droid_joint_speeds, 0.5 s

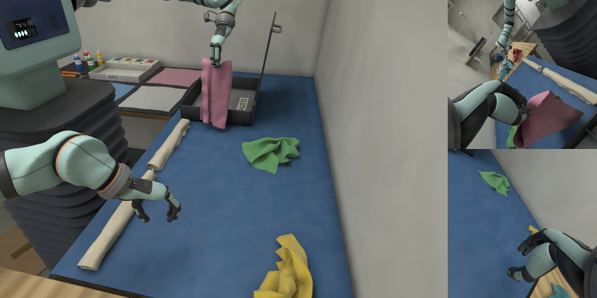R joints 25 55 -44 111 52 -60 47, 439 -215 102, 2 1 -100, 91 42 2, 34, tips 13 16 104, 18 63 105, 4 63 105. L joints 46 79 -48 96 144 -83 -48, 420 312 252, 0 0 -100, 0 100 0, 1, tips 14 -35 103, 18 -48 104, 4 -48 104. Torso joints 356. Base. Camera 662 -528 527, -21 79 -58, 97 25 0

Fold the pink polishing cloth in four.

[0.00, 0.00, 0.00, 0.00, 0.00, 0.00, 0.00, 0.57, 0.000, 0.000, 0.000, 0.000, 0.000, 0.000, 0.000, 0.000, 0.000, 0.00, 0.00, 0.00, 0.01, 0.00, 0.01, 0.01, 1.00, 0.000, 0.000, 0.000, 0.000, 0.000, 0.000, 0.000, 0.000, 0.000, 0.000, 0.000, 0.000, 0.000]
